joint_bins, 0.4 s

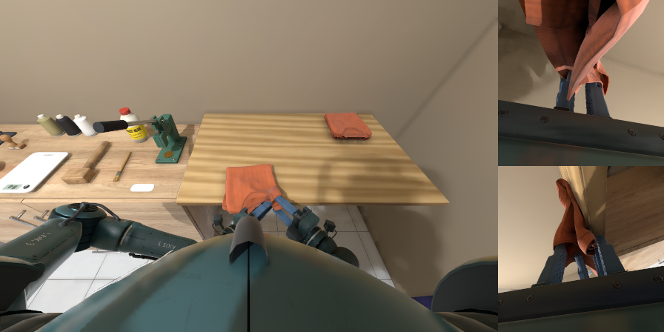R joints -28 29 -22 124 -137 5 -115, 356 -91 811, 80 59 -14, -17 0 -98, 44. L joints 46 30 -111 112 -63 -55 -158, 354 -57 807, 71 -71 -7, 8 -1 100, 15. Torso joints 353. Base. Head 0 49. Camera 107 0 1278, 66 0 -75, 0 -100 0

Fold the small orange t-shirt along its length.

128 128 128 128 128 128 128 103 129 125 130 126 131 129 127 36 128 128 128 128 128 128
